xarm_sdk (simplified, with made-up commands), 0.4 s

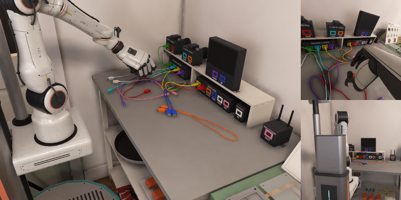R 531 167 948, 30 22 -93, 71 -70 6, 10, tips 24 44 155, 25 90 156, 9 62 105, -14 57 94, -31 55 85. Base. Camera 55 -946 1504, 36 78 -51, 91 -42 -1
arm.set_servo_cartesian([530.9, 166.9, 948.2, 176.4, -21.4, 46.6])
arm.set_gripper_position(63)
arm.move_thumb(24.2, 44.3, 154.6)
arm.move_index(24.9, 89.6, 156.4)
arm.move_middle(9.0, 61.7, 105.2)
arm.move_ring(-13.7, 57.1, 94.0)
arm.move_little(-30.5, 55.2, 84.7)
base.move(0.0, 0.0, 0.0)

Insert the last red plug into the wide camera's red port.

arm.set_servo_cartesian([494.3, 120.2, 902.5, 179.6, -27.4, 27.0])
arm.set_gripper_position(62)
arm.move_thumb(24.1, 44.4, 154.6)
arm.move_index(25.2, 89.2, 155.9)
arm.move_middle(8.9, 61.9, 105.4)
arm.move_ring(-13.8, 57.2, 94.0)
arm.move_little(-30.3, 55.1, 84.7)
base.move(0.1, 0.0, 0.0)
